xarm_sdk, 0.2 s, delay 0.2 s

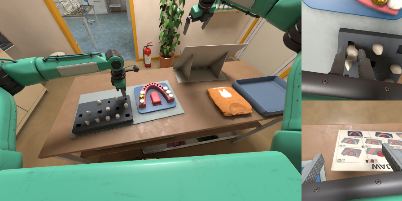R 820 -307 342, 42 -4 -91, 23 -96 15, 110. L 551 128 104, -1 0 -100, -99 -13 1, 22. Base. Camera 131 -5 547, 62 -4 -78, -6 -100 0
right.set_servo_cartesian([820.3, -307.3, 341.7, 170.6, -23.4, 17.0])
right.set_gripper_position(850)
left.set_servo_cartesian([550.6, 128.3, 104.2, 179.7, 0.1, -82.6])
left.set_gripper_position(174)
base.move(0.0, 0.0, 0.0)

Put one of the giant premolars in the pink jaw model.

right.set_servo_cartesian([820.8, -307.7, 341.2, 170.6, -23.4, 17.0])
left.set_servo_cartesian([568.0, 73.0, 128.7, 179.3, 0.1, -98.6])
left.set_gripper_position(2)
base.move(-0.1, 0.0, 0.0)
